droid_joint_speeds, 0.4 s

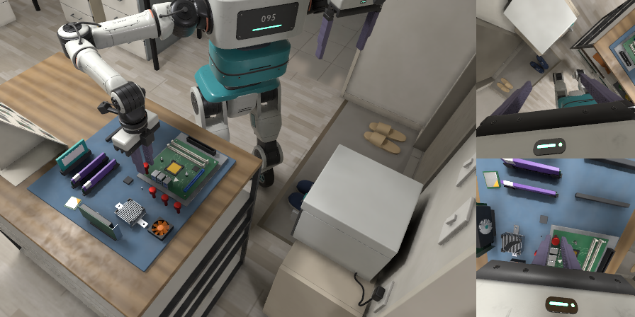R joints 54 89 -51 109 -90 92 162, 366 -467 72, 1 0 -100, -61 79 0, 27. L joints 129 35 -86 103 128 -107 74, 346 136 327, 0 0 -100, 0 -100 0, 128. Torso joints 355. Base. Camera 1029 -497 903, -56 28 -78, 38 92 6

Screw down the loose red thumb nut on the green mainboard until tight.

[-0.05, 0.00, 0.05, 0.00, 0.00, 0.00, -2.19, 0.79, 0.00, 0.00, 0.00, 0.00, 0.00, 0.00, 0.00, 0.00, 0.000, 0.000, 0.000, 0.000]
